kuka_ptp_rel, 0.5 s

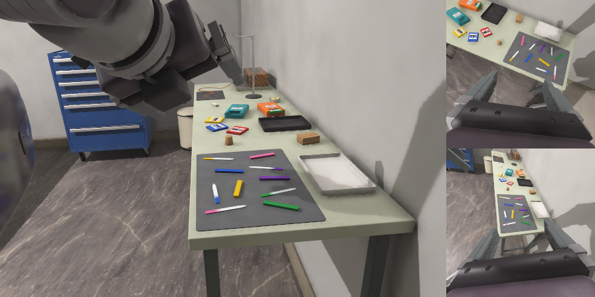R joints 4 -6 50 144 -41 -66 148, 323 -73 306, 67 55 -50, 74 -56 37, 94. L joints 47 4 44 119 106 38 16, 374 334 263, 66 -16 -73, -26 -96 -3, 94. Torso joints 822. Base. Camera 143 -411 385, 50 78 -38, 83 -56 -5

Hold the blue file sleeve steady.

R: PTP_REL {A1 0.76, A2 0.01, A3 0.07, A4 0.08, A5 -0.70, A6 -0.12, A7 -0.16}
L: PTP_REL {A1 -0.14, A2 -0.41, A3 0.14, A4 0.31, A5 0.29, A6 -0.03, A7 -0.20}
SET_base({forward 61.5, left 118.8, turn_left -12.11})
